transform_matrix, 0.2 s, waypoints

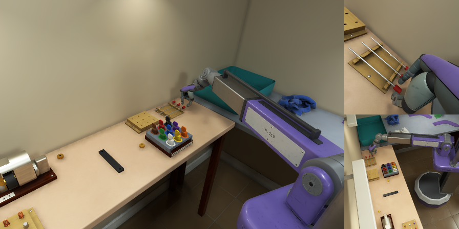R 839 26 57, -3 4 -100, 88 48 -1, 7, tips 15 28 121, 15 64 122, 7 36 86, -9 31 78, -18 32 70. Base. Camera -134 577 684, 76 -37 -54, -39 -92 8
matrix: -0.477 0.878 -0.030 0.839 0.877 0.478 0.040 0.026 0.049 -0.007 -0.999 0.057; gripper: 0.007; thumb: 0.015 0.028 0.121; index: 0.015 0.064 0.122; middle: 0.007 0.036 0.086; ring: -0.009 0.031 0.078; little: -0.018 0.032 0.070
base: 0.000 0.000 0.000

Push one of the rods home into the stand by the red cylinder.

matrix: -0.391 0.920 -0.028 0.854 0.918 0.392 0.059 0.018 0.066 -0.002 -0.998 0.047; gripper: 0.010; thumb: 0.015 0.027 0.122; index: 0.015 0.068 0.123; middle: 0.006 0.037 0.087; ring: -0.008 0.031 0.078; little: -0.018 0.033 0.071
